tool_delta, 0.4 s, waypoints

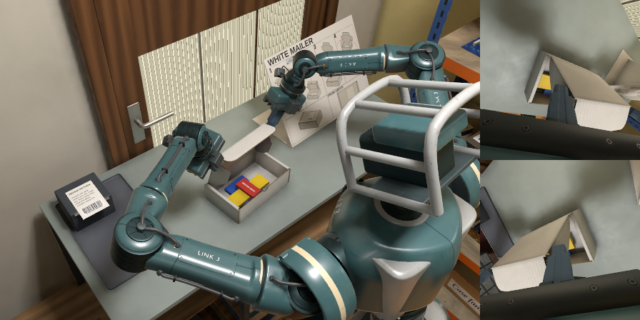R 90 885 996, -40 90 -18, 76 44 48, 0. L -64 888 842, 19 89 40, 49 -45 75, 0. Base. Camera 1059, 0 72 70, 100 -1 0

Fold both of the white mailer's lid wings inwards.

R454521522508525487501 L454479523492525513501 B500500500
